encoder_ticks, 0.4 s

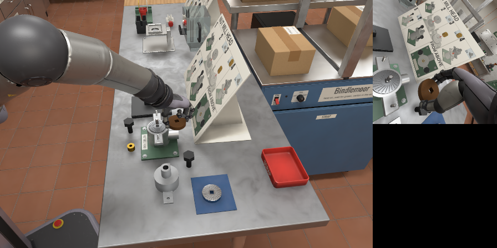R joints 147 44 8 116 65 25 -101, 503 -242 943, -1 1 -100, 100 -3 -1, 48, tips 13 9 104, 20 69 105, 5 68 105, -8 36 47. Torso joints 781. Base. Camera 171 -750 1491, 43 60 -68, 81 -59 -1
3719,2548,2141,3370,2790,2333,895,48,13,9,104,20,69,105,5,68,105,-8,36,47,781,0,0,2048

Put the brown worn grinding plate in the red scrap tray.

3628,2339,1871,3190,2913,1857,754,33,13,25,102,19,61,104,5,60,103,-8,36,47,781,0,0,2048
